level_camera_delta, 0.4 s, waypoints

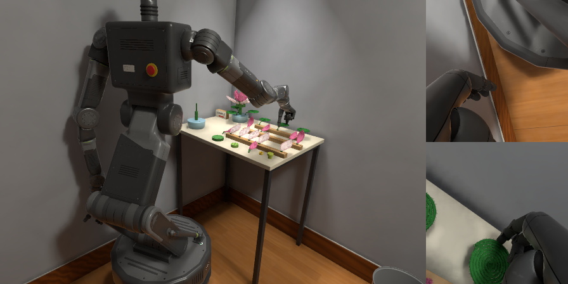R 428 443 1461, -5 100 -4, 72 6 69, 48, tips 15 3 125, 15 87 125, 6 44 72, -10 40 64, -21 39 58. L -563 840 1040, -33 73 -59, -24 -67 -70, 96, tips 15 12 123, 21 -106 124, 4 -106 125, -13 -107 122, -28 -104 102. Base. Camera 1256, 1 36 93, 100 -3 0

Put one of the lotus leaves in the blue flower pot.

R500484500500499500485t501512500i501489500m500500496r500500497l500500497 L500500500
